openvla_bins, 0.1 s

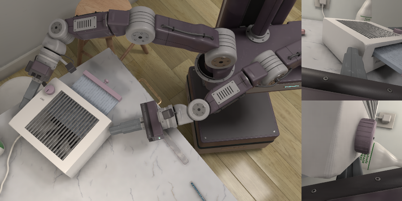R -396 17 997, -44 90 -4, 16 4 -99, 0. L -111 91 966, -97 24 4, -20 -89 40, 0. Camera 1733, 0 -41 -91

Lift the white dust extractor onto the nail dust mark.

128 129 130 128 129 128 0 128 129 130 128 128 128 0
